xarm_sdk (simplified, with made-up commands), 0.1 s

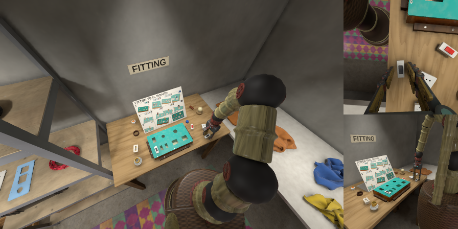R 454 -149 36, 0 0 -100, 88 47 -1, 41. Base. Camera 47 184 906, 59 -5 -80, -8 -100 0
arm.set_servo_cartesian([454.5, -148.9, 36.3, -179.7, 0.0, 117.8])
arm.set_gripper_position(263)
base.move(0.0, 0.0, 0.0)

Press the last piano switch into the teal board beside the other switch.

arm.set_servo_cartesian([454.5, -148.9, 37.1, -179.7, 0.0, 117.8])
arm.set_gripper_position(63)
base.move(0.1, 0.0, 0.0)
